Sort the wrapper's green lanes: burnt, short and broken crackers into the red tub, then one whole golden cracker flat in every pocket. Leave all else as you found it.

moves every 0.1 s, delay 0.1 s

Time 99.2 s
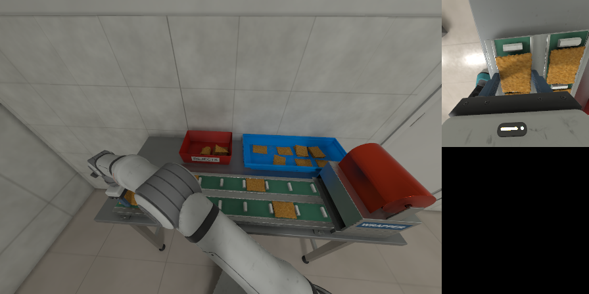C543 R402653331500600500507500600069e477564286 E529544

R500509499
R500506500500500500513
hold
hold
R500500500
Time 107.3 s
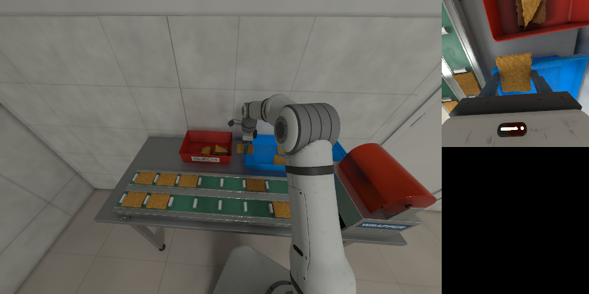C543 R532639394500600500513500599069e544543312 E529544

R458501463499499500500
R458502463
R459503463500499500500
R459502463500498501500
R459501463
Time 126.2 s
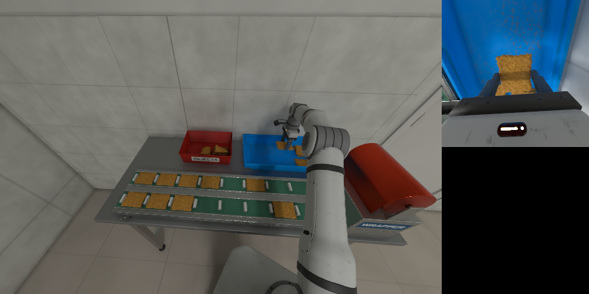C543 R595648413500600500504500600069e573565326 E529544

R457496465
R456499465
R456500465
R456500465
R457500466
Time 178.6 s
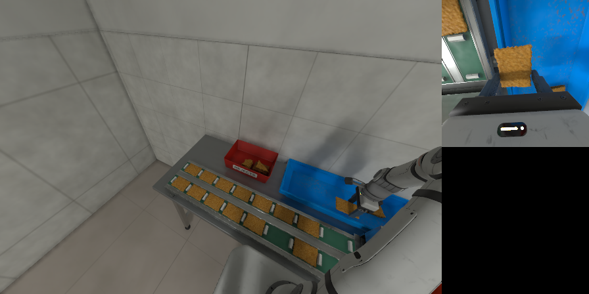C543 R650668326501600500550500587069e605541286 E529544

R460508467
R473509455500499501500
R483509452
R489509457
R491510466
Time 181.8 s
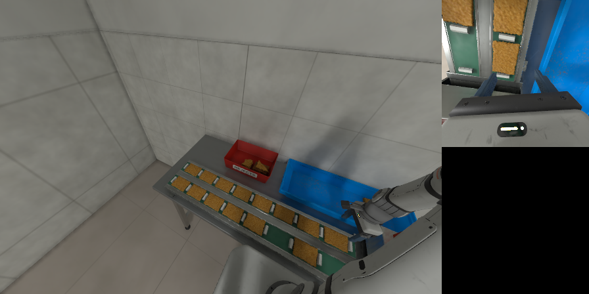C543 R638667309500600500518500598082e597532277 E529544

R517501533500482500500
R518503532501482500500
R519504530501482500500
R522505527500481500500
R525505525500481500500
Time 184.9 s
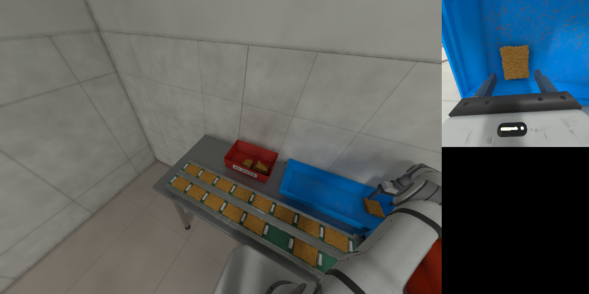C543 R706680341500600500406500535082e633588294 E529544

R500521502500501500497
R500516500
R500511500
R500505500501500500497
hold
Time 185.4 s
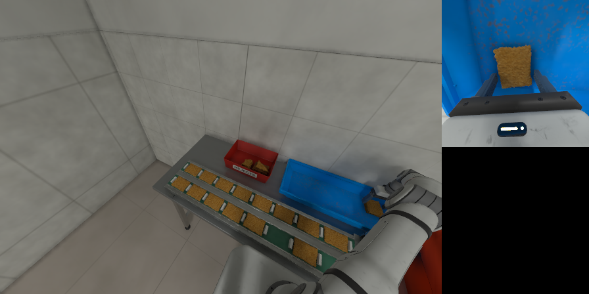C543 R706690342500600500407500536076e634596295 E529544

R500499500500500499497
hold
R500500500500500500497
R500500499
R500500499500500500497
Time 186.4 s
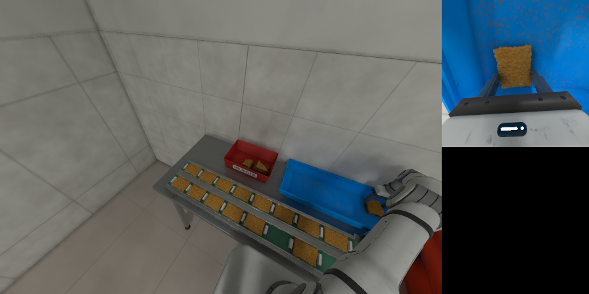C543 R706688342500600500407500536069e634594295 E529544

R488462499500510500500
R476461498500514500500
R464468497500517500500
R456477497500519501500
R452486496500519501500
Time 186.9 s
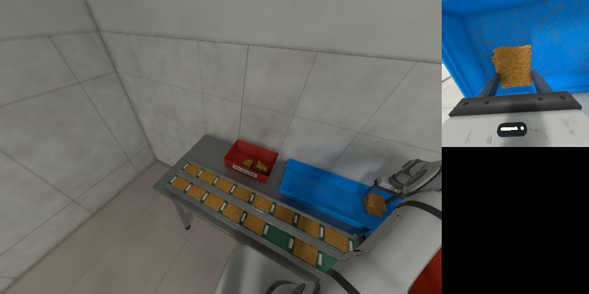C543 R692670341500600500420500559069e625568293 E529544

R450493495499519500500
R449497495499519500500
R449498492500519501500
R451498488500519501500
R453498483500519500500
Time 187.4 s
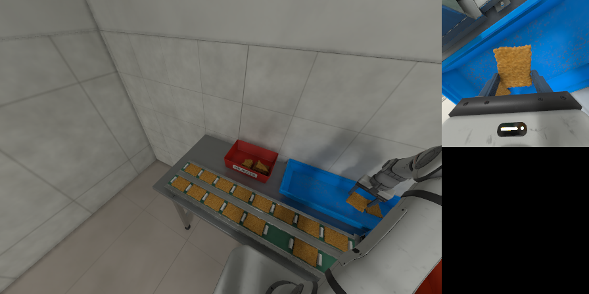C543 R665668337500600500445500584069e610550291 E529544

R455498478500518500500
R459498471500518501500
R463498466499519501500
R467499461499519501500
R470499459500519500500
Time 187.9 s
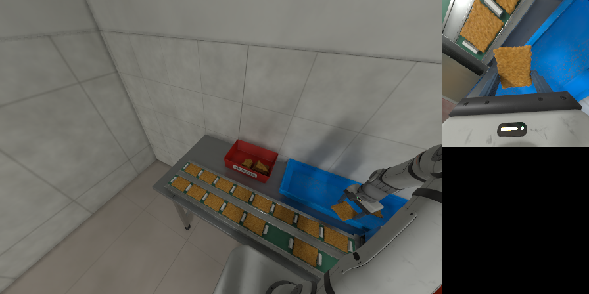C543 R646667323500600500474500597069e602539285 E529544

R474498456500519500500
R476498455500519501500
R477499455500519501500
R477499455499518500500
R477500455499518500500
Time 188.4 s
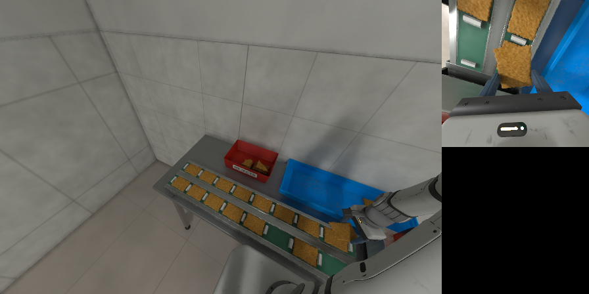C543 R631667297500600500512500599069e593528270 E529544

R477502455499519500500
R477506456500519500500
R479510460500517500500
R483516469499514500500
R489520479499510501500
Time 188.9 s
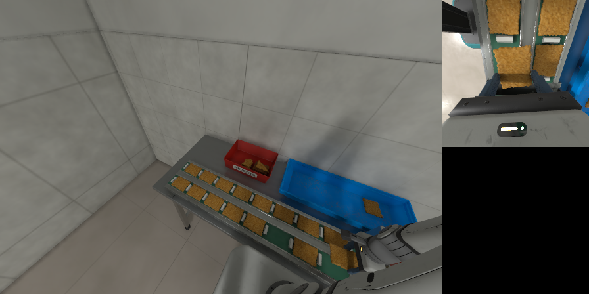C543 R621671276500600500543500590069e593525262 E529544

R494519489500506501500
R498514496
R499507499
hold
hold
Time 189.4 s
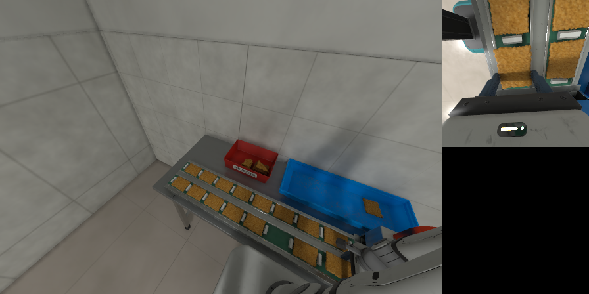C543 R619678272500600500548500588069e600529263 E529544

hold
hold
R500505500500501500500
R500511500500502500500
R500513500
R500512500
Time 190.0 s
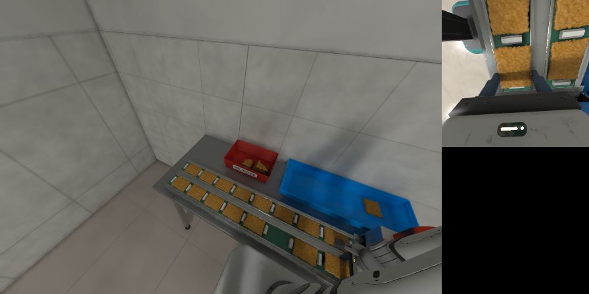C543 R619681272500600500549500587069e603531265 E529544

R500509499
R500506499500500499512
hold
hold
hold
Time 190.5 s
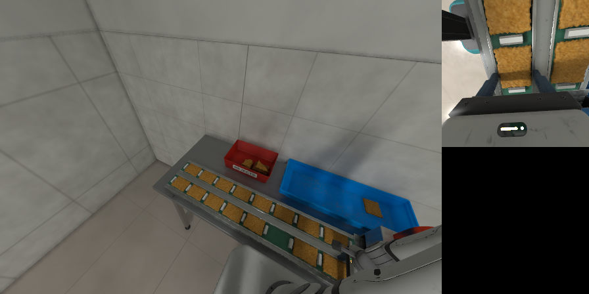C543 R619684272500600500549500587081e606534266 E529544

R500500500
hold
hold
R500492500
R501483501
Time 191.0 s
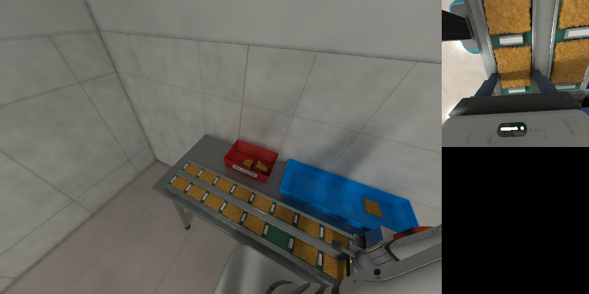C543 R619683272500600500549500587081e605533266 E529544

R503473507500495500500
R507467514500490501500
R513470525500486501500
R518478534500483500500
R521488540500481500500
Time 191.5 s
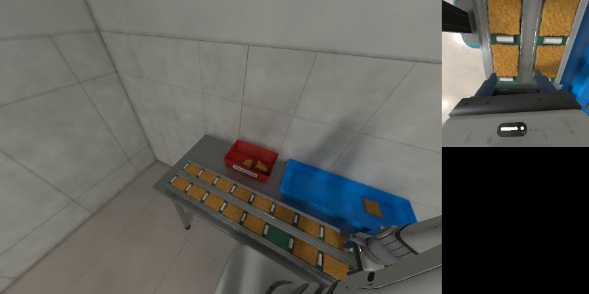C543 R624669282500600500531500595081e592525264 E529544

R522494542500481500500
R522498541500482500500
R522500542500482500500
R522501542500481500500
R522502542501481500500
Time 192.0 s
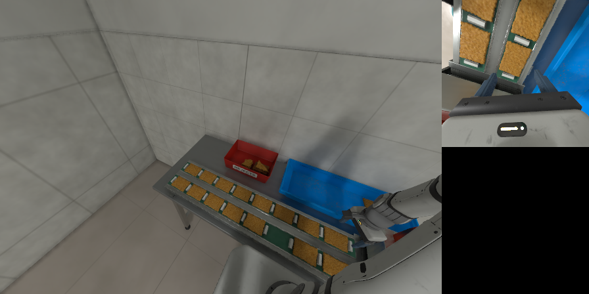C543 R634667303500600499501501600081e595529272 E529544

R522502542501481500500
R523501541501481500500
R527501539500482500500
R531501536500482500500
R534502532501481500500
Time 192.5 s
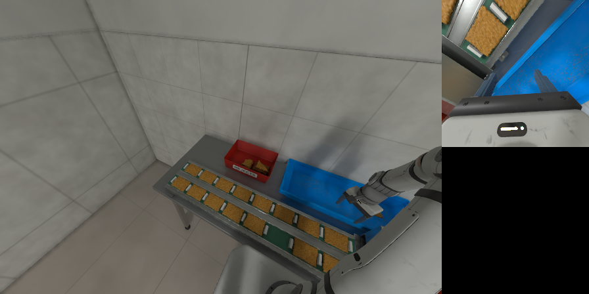C543 R647668324500600499466501594081e601538284 E529544

R537502528501481500500
R541501522501482500500
R545501516500482500500
R546502510500482499500
R547502506501481499500
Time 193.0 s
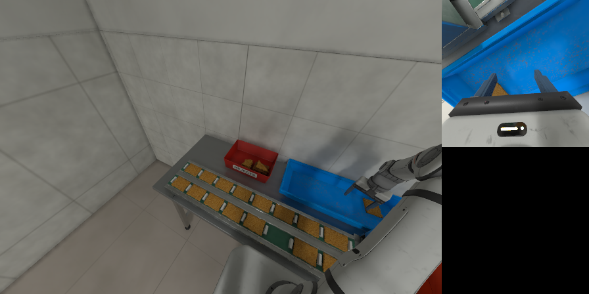C543 R668668337499600499436500577081e611550291 E529544

R547502503501481500500
R548502501500482500500
R547503501500482499500
R545504501501482499500
R539505500501486500500
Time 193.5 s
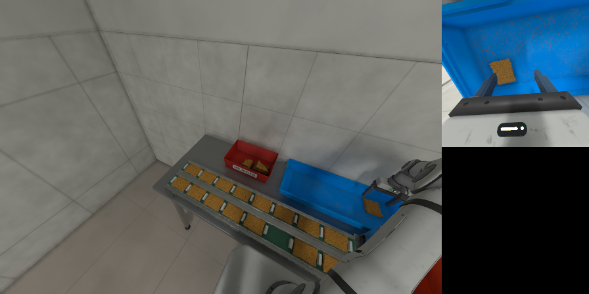C543 R696670338500600500412500548081e627571292 E529544

R532507500500490500500
R521508500500494499500
R511508500
R504504500
R501502500500500500500
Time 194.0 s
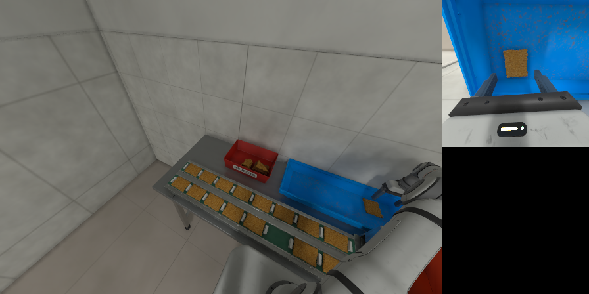C543 R706673338500600500408500539081e632582292 E529544

R500500500
hold
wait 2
R500506501
R499515501
R498525502500501500500
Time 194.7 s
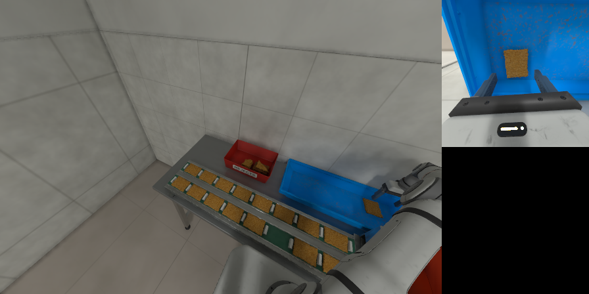C543 R706674339500600500408500539081e633583292 E529544

R498531502500502500500
R499531501
R500527500500500500497
R500519500
R499513500
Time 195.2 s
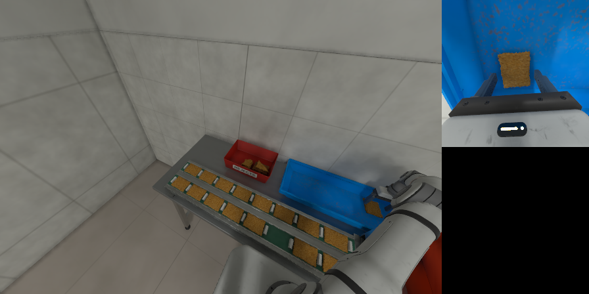C543 R705690339500600500409500540081e635593294 E529544

R500505500500500499497
hold
R500499500500500500497
hold
R500500499500500500497
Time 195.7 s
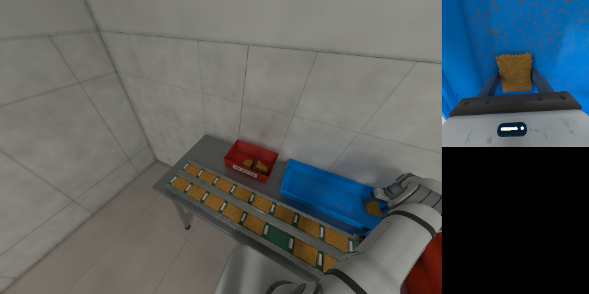C543 R705692339500600500408500540073e635594294 E529544

R500500499
R500500500500500500497
hold
hold
R499492500
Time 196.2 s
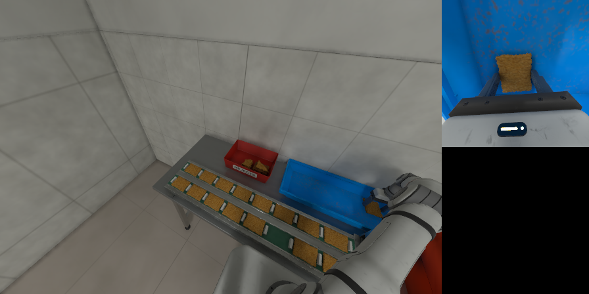C543 R705692339500600500408500540069e635594294 E529544

R498483500500501500500
R493471499500505500500
R485464499500509500500
R471465499500514500500
R459472499500517500500
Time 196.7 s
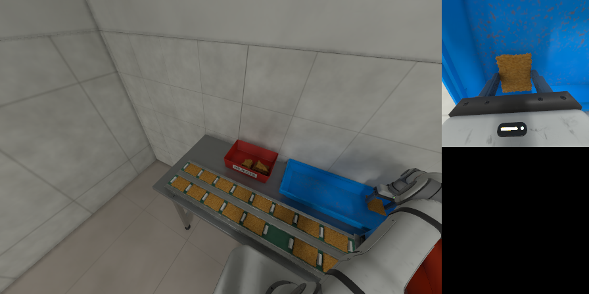C543 R701680339500600500413500549069e629578293 E529544

R451482499500518500500
R449489498500519500500
R448494498500519501500
R447496497500518501500
R447498497500518501500
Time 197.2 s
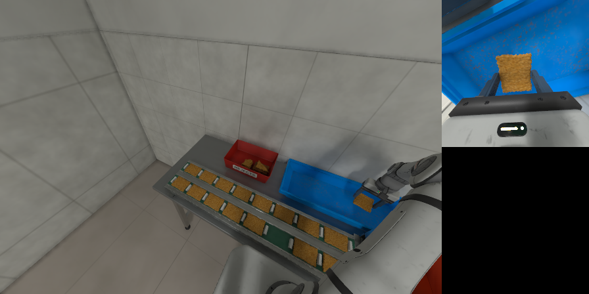C543 R675673338501600500434500575069e615556292 E529544

R447498496499519500500
R448498494499519500500
R448497493500518501500
R448497491500518501500
R448498490500519500500
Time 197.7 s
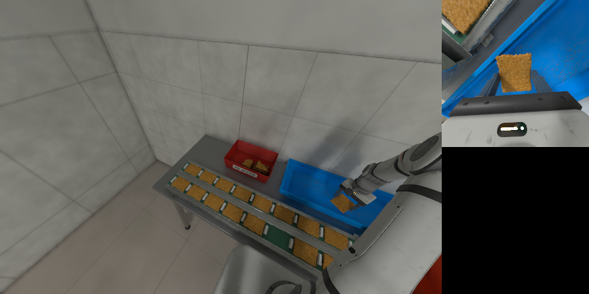C543 R647672335500600500463500593069e601543291 E529544

R448498490500519500500
R449498489500518501500
R449498487500518501500
R449498487500519500500
R449498487500519500500
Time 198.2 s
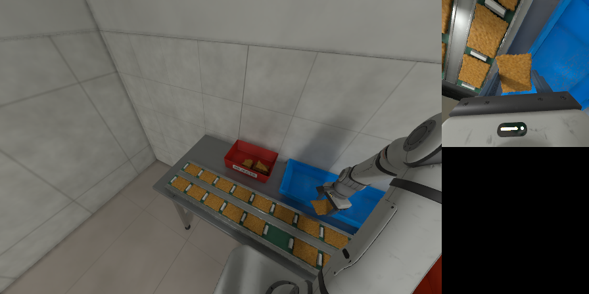C543 R619671329500600500497500600069e587533289 E529544

R449498487500519501500
R450499487500519501500
R450499487499518500500
R451501487499518500500
R454504488500517500500
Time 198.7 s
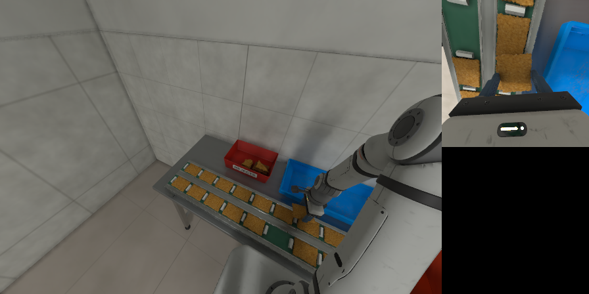C543 R592671322501600500531500595069e573528287 E529544

R462509491500513501500
R471513493500509501500
R484514496500506501500
R493511498
R498506499
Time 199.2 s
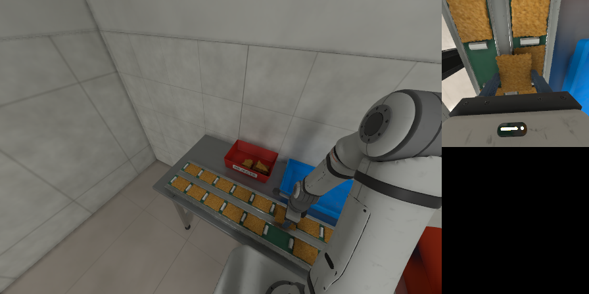C543 R577677318500600500549500587069e569529292 E529544

R500502500
hold
hold
B499500500
B492500500
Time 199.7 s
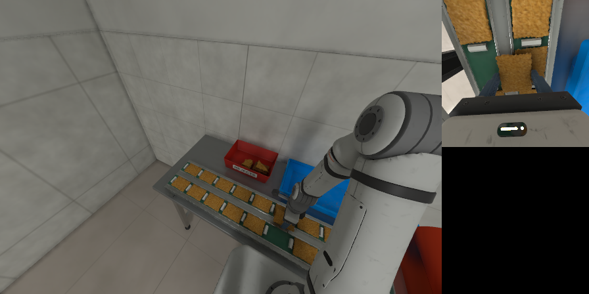C543 R577678318500600500549500587069e569530293 E529544

B480500501
B469500502
B463500503
B464500504
B472500504
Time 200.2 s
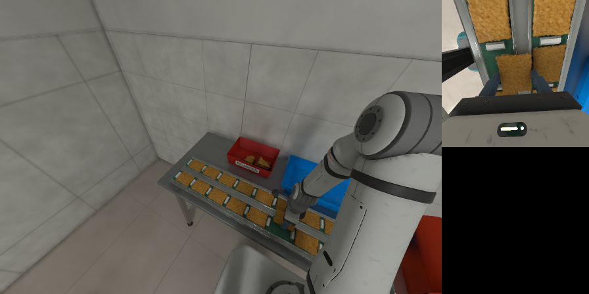C543 R577678318500600500549500587069e569530293 E529544

B484500504
hold
hold
hold
hold
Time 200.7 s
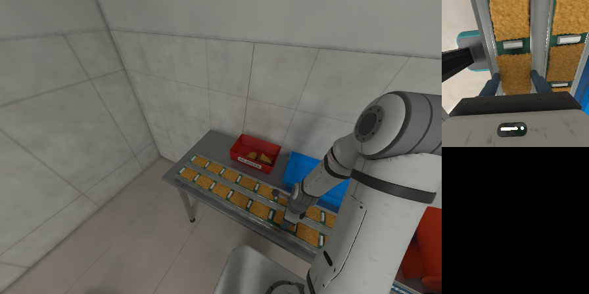C543 R577678318500600500549500587069e569530293 E529544

hold
hold
R499505501 B500500500
R497510501
R497512501
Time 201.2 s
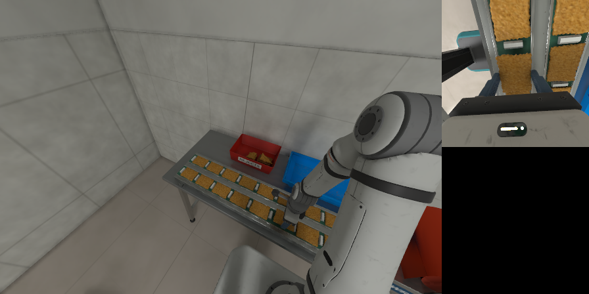C543 R576679318500600500549500587069e569531296 E529544

R499511502
R500509500
R500506500500500500513
hold
hold
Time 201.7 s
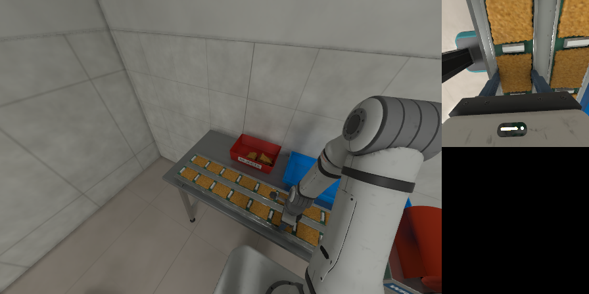C543 R576684318500600499549501587069e570534300 E529544

R500500500
hold
hold
hold
R500491500500500500528
R500481500
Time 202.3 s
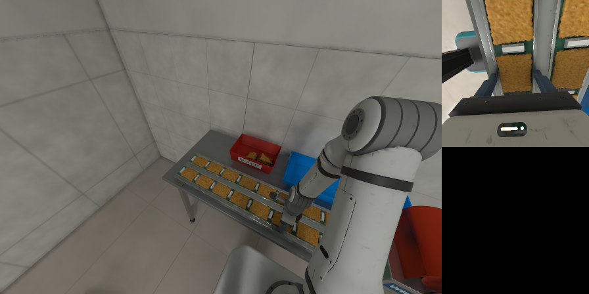C543 R576684318500600499549501587082e570535300 E529544

R500467500
R500456500
R500450500
R500450499
R500455500500500500500
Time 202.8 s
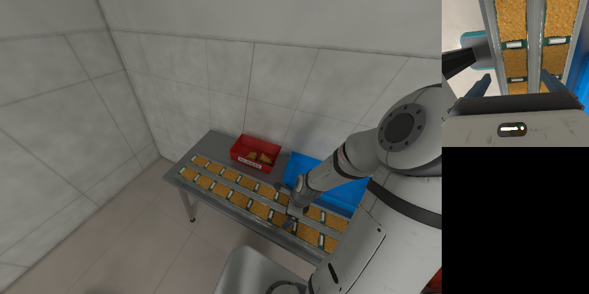C543 R576660318500600500548500587110e563520276 E529544

R500463501
R500475501
R500484500
R500492500
hold
